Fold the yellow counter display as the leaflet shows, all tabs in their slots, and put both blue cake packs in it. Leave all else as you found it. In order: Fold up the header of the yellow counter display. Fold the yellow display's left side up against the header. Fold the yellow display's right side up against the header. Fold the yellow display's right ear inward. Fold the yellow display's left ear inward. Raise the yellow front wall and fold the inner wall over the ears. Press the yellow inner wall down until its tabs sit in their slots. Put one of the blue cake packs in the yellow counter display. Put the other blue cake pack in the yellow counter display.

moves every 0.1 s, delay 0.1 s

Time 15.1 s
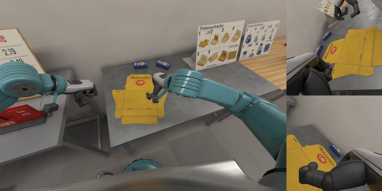C553 R517591328495599516472483594022t570522590i517574607m506544574e595575293 L443591314500600500438500421006t516480607i520458564m506460564e373557249

L500502499
hold
R499502503500501500500
R494509519501505500500
R487516537503509500500 L503502501500501500500
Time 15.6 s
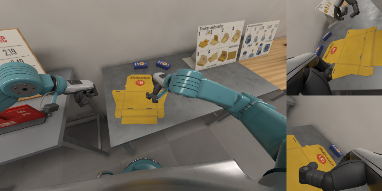C552 R517592329495598517472483595022t570522591i517574607m506544574e594576293 L443592314500600500438500422006t516480607i520458564m506460564e373557250

R484520545503512500500 L519510508502505501500
R484521547503512501500 L537519515504509501500
R485521547503511501500 L546523519505512501500
R485519548504509501500 L547524519505512502500
R485518548503507500500e472497510 L547523518505512502500
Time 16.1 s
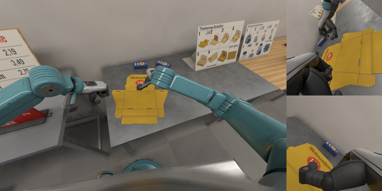C552 R509602351498598521491479597022t570522591i517574607m506544574e580580297 L455598319499600504429502429006t516480607i520458564m506460564e380565260

R486518548502505500500e471493510 L547523518505512501500
R487517549502503501500e470492510 L547523519505512501500
R487517549 L546524519506512501500
R487519549 L545525518506512501500
R488522546 L541528517505511501500
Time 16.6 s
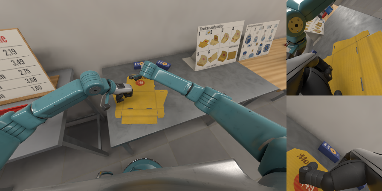C552 R502611377500597523499477597022t570522591i517574607m506544574e564576302 L480611329498599513415505447006t516480607i520458564m506460564e400575275

R492528535 L528531511503507501500
R496531524 L513532505502503500500
R499522512 L504526502
L500519501
R500501501 L499512500
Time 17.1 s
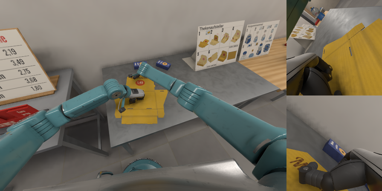C552 R499625393500597523499477597022t570522591i517574607m506544574e547572303 L493625335498598518410507457006t516480606i520458564m506460564e412581278

hold
hold
hold
hold
hold
R500501503
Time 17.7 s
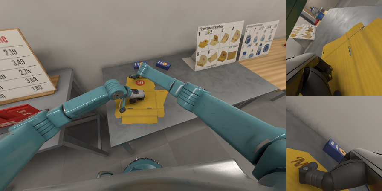C552 R499625394500597524499476597022t570522591i517574607m506544574e547573304 L493625335498598518410506457005t515480606i520458564m506460564e412581278

hold
R500501502
hold
hold
R501508500
R501514499
